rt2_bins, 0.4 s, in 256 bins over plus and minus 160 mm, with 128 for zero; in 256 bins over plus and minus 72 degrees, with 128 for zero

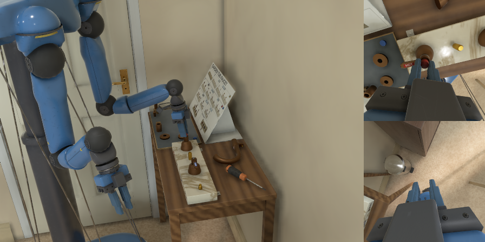R 330 -426 232, 29 -24 -93, -64 -77 0, 24. L 436 224 122, 14 -2 -99, -16 -99 0, 18. Base. Camera 654 -1325 1009, -13 88 -47, 99 12 -6

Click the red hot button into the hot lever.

0 128 128 128 128 128 128 191 130 127 128 128 130 128 255 128 128 128
